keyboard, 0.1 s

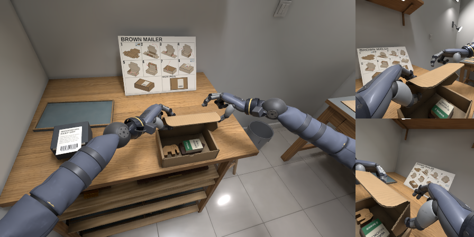R 182 450 508, -59 81 6, -53 -44 73, 62, tips 16 9 124, 24 86 125, 6 85 125, -10 40 66, -21 39 60. L 26 459 447, 69 67 27, -7 44 -90, 18, tips 15 -26 125, 24 -60 125, 6 -59 126, -10 -40 64, -22 -39 59. Base. Camera 1437, 8 70 71, 99 -11 0

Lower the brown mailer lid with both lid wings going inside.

R> d2 f5 s6 i3 j1 x1 L> d2 f5 s7 i3 j1 x3
